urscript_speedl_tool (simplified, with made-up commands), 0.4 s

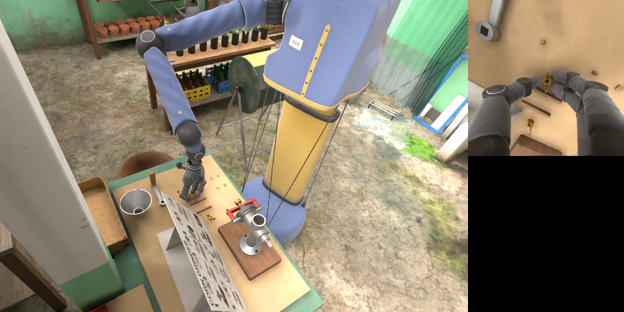R -88 1068 774, -6 100 -7, 54 9 84, 25, tips 0 -25 176, 15 24 178, -15 23 178. Base. Camera 1964, 7 72 69, 100 -9 0

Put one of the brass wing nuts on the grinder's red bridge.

speedl(in_tool([0.001, 0.000, -0.004, 0.00, 0.00, 0.00]), a=5)
rq_move(232)
set_thumb([0.000, 0.017, 0.000])
set_index([0.000, -0.021, -0.001])
set_middle([0.000, -0.017, -0.001])
set_base([0.000, 0.000, 0.000])
